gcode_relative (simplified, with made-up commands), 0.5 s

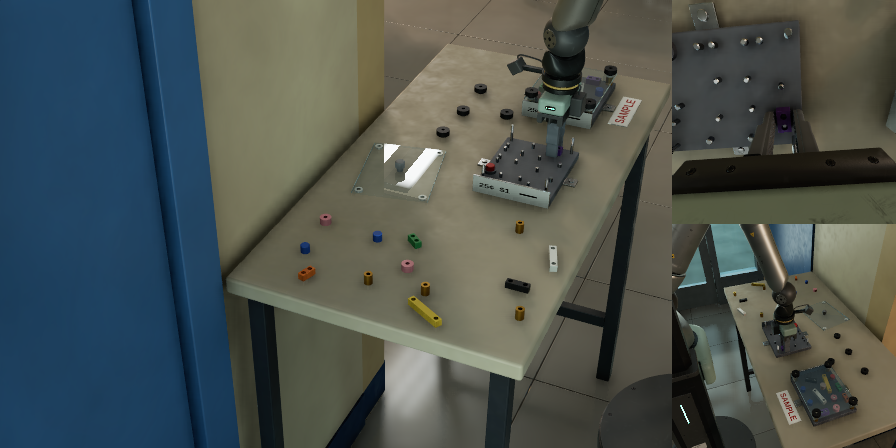R -24 -372 828, 0 0 -100, -100 1 0, 21. Camera 1689 48 1849, -73 -38 -57, -44 90 -3

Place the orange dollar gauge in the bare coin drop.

G91 G1 X64.3 Y-31.9 Z39.5 A-1.6 B0.1 C8.9 S24.2
